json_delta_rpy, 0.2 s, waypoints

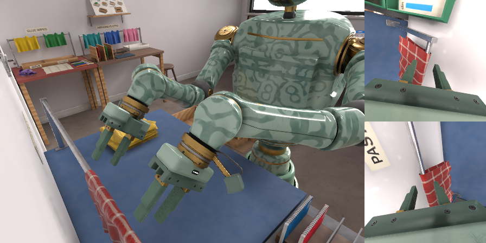R 739 -82 1050, 71 3 -70, -70 5 -71, 41. L 751 124 1049, 70 -12 -70, 70 -4 71, 41. Base. Camera 869 353 1376, -57 -66 -50, -74 67 -4

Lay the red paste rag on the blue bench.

{"right": {"position": {"x": 16.5, "y": -2.6, "z": -23.4}, "rotation": {"roll": 0.1, "pitch": -0.1, "yaw": 0.2}}, "left": {"position": {"x": 19.8, "y": 1.0, "z": -18.8}}, "base": {"forward": 0.1, "left": 0.1, "turn_left": 0.1}}
